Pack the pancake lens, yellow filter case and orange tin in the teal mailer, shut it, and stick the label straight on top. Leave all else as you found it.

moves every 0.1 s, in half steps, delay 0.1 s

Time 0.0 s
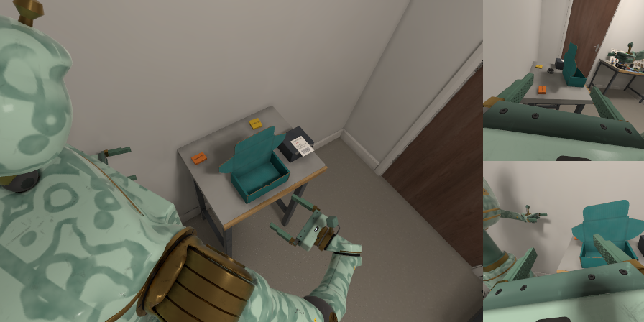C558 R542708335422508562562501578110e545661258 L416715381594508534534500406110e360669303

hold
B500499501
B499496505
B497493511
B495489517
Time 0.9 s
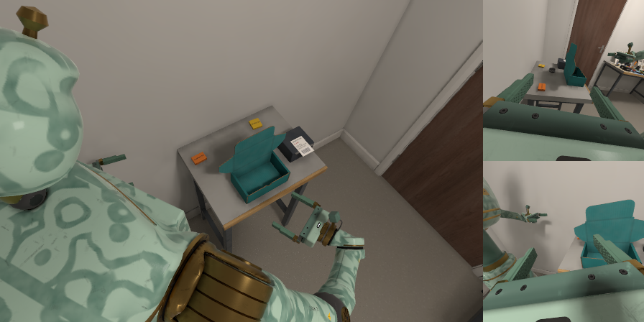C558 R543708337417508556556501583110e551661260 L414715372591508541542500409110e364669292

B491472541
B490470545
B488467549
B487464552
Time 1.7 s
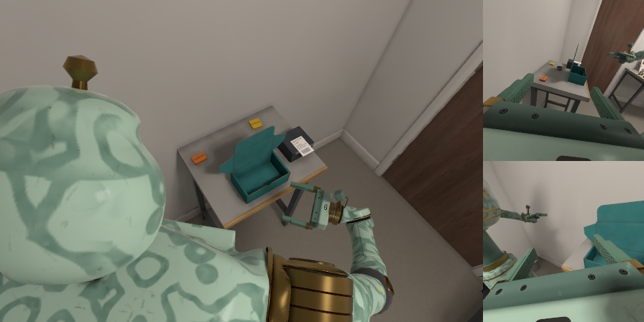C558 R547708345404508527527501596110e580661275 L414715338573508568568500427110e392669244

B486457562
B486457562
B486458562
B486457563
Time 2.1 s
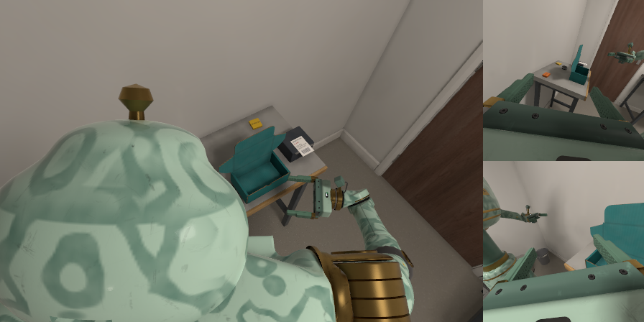C558 R548708349401508510511501599110e590661284 L418715320561508579579500439110e409669227

B486458561
B486459560
B487461558
B487462556
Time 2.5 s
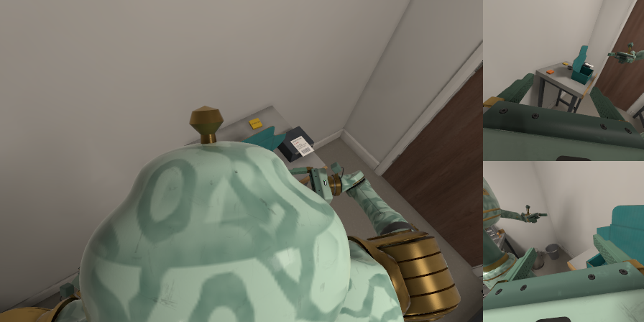C558 R548708354401507492492501600110e602661298 L425715302545508589589500455110e434669209

B487464553
B488467549
B490469545
B490471542
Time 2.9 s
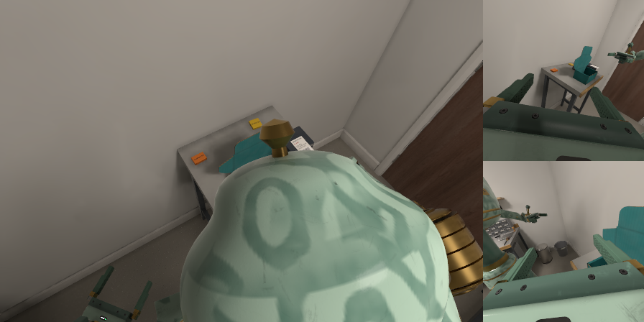C558 R548708358403507477477501597110e609661311 L435715287531508595595500469110e458669196

B491475537
B492478533
B493481528
B494485523
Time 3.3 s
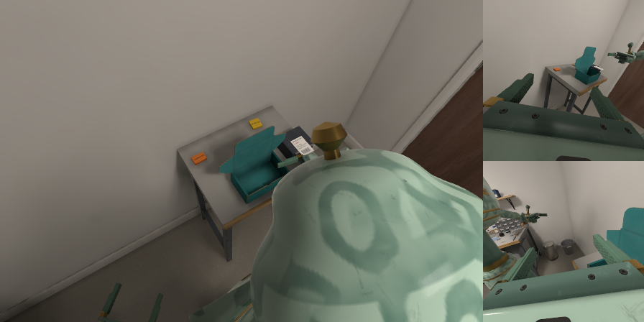C558 R547708361406507466466501594110e614661322 L442715279520508598598500480110e477669190

B496489517
B497492511
B498495506
B500496502
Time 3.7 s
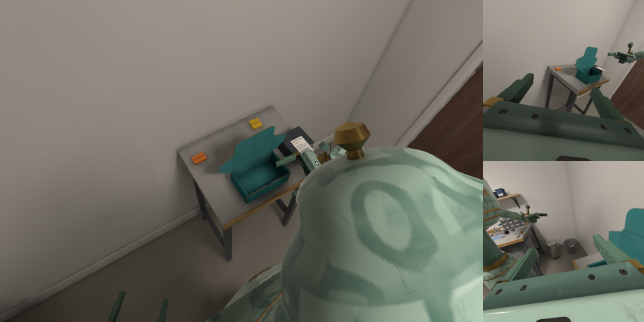C558 R546708362408508462462501592110e615661327 L446715275516508598599500484110e486669188

B502492500
B505483500
B507473500
B509464500
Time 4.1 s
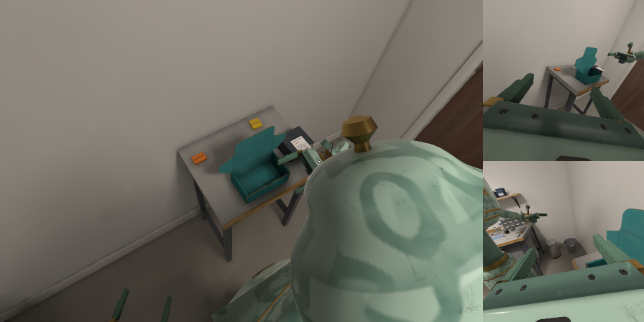C558 R549707365408508462462501592110e618661330 L449715278516508598599500484110e489669191

B511457500
B512452500
B513448500
B514446500
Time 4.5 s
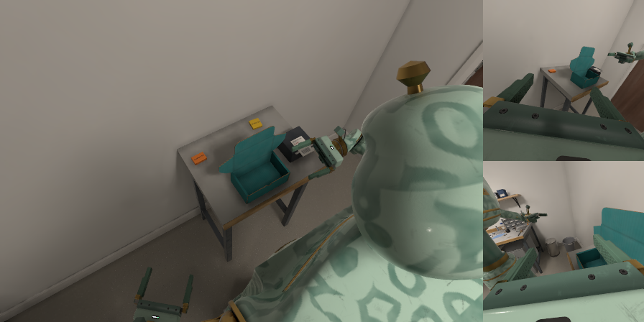C558 R566708382408508462462501592110e635661347 L465715295516508598599500484110e506669208

B514445501
B514446501
B513449500
B511454500
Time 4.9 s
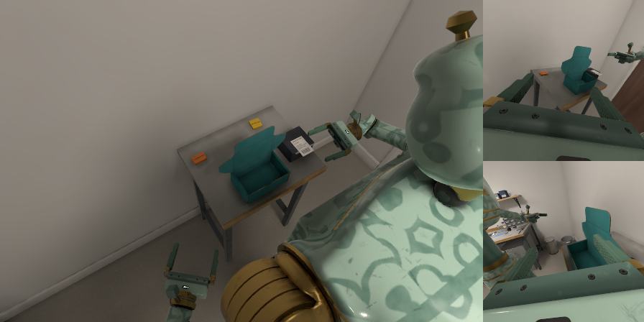C558 R581708398408507462462501592110e648661361 L480715310516508598599500484110e519669221

B510460500
B508467500
B506476500
B504485500
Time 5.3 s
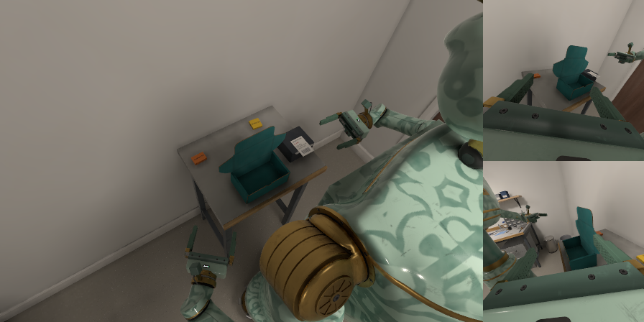C558 R593708410408507462462501592110e660661374 L492715322516508598599500484110e532669234

hold
hold
B500500500
L500498500
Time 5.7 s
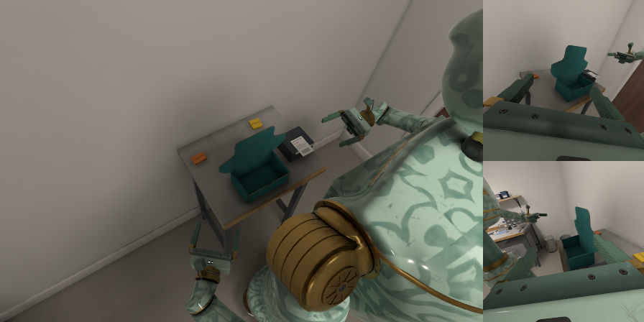C558 R594708411408508462462501592110e663661377 L493715324516508598599500484110e534669237

L504494513501502498500
L507488526504506497500
L505482539507510495500
L507474553508512493500
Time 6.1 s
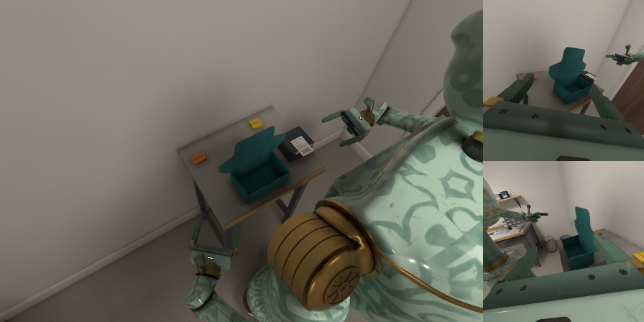C558 R594708412408507462462501592110e663661377 L494713328519506598598499481110e534670238

L510464568509516491500
L517454581510522489500
L522444588510526489500
L525434592510530489500e457516561
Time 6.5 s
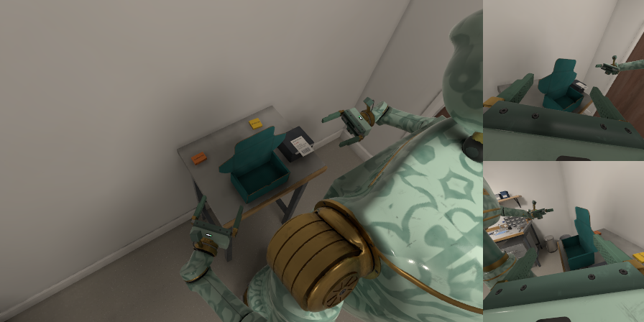C558 R594708411408508462462501592110e663661377 L497705343532497595594494468110e527673245

L529426596510534489500
L536418597507536490500
L540412593503540495500
L543408587499542497500
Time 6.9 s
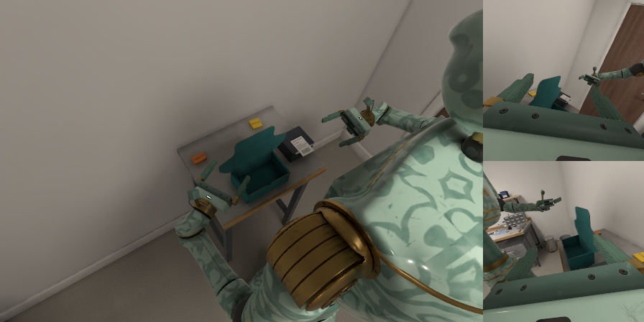C558 R594708411408508462462501592110e663661377 L504688364554488583582489444110e516676260

L545406579495542502500
L548404572490544506500
L548408560485542512500
L544412550478540516500e423448584
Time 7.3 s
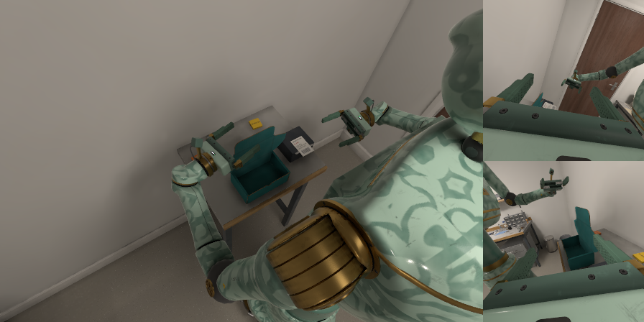C558 R594708411408508462462501592110e663661377 L516666383581496559558486420110e498670283

L538420540476536521500e422436581
L531428532473530527500e427426577
L523434525468522531500e432416571
L512440520466514536500e439408563
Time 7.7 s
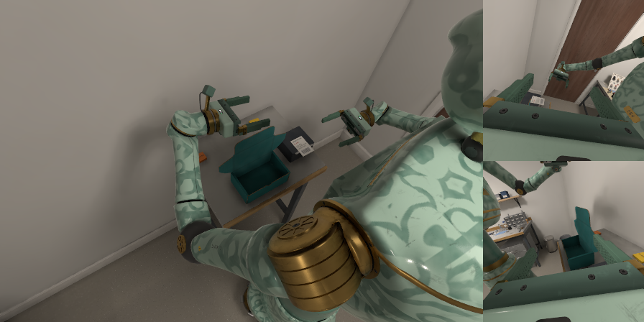C558 R594708412408508462462501592110e663661377 L522652390590517539543479412110e486659297

L499446515466506539500e442402556
L486452511466498541500e448398545
L474454507466490541500e454394537
L466454505469484543500e461390527
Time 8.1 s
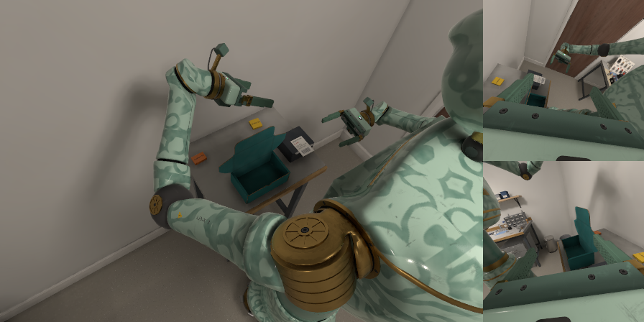C558 R594708412408508462462501592110e663661377 L521641393581552528548469418110e474638309

L455454504472478542500e469394518
L447450502475472539500e473394509
L443450498477466536500e478400500
L437448495483464534500e484404496
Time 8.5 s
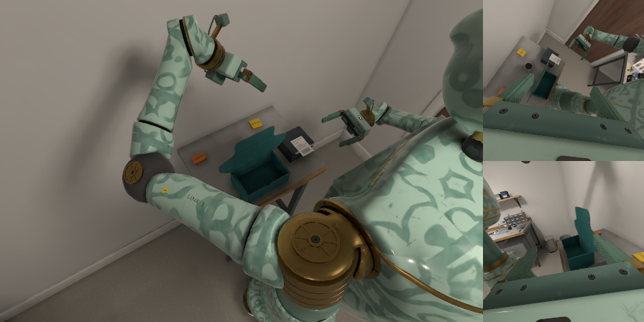C558 R594708412408507462462501592110e663661377 L509629394553580527574473438110e465610313

L437448492486462531500e488412489
L439446491488462528500e492420485
L441448488492462525500e496424482
L446450488495464522500e498430479
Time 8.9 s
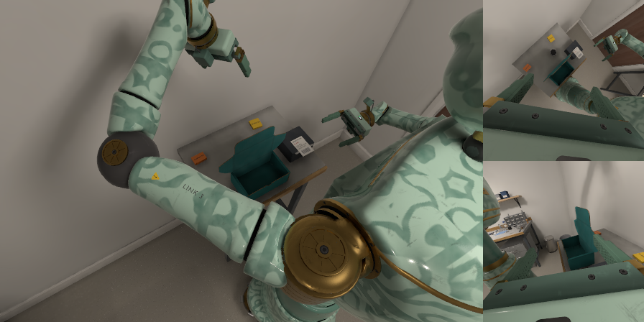C558 R594708412408507462462501592110e663661377 L497619393529591530590484461110e464596311

L449456485497468519500e499444479
L455456486499472515500e500454482
L463464485499474511500e501464485
L470470489500478509500e501470485
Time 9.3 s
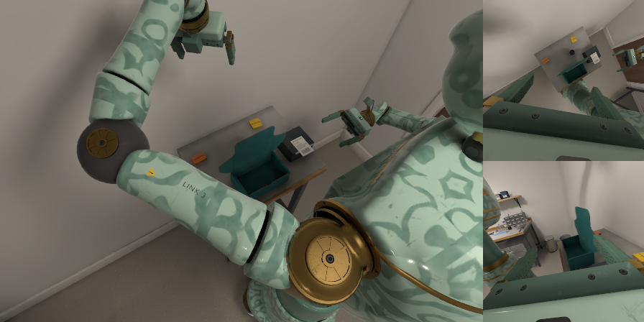C558 R594708411408508462462501592110e663661377 L487610390510594533599496483110e463584307

L478478491501484507500e502474487
L488484494500490504500
L496492495
L498496499
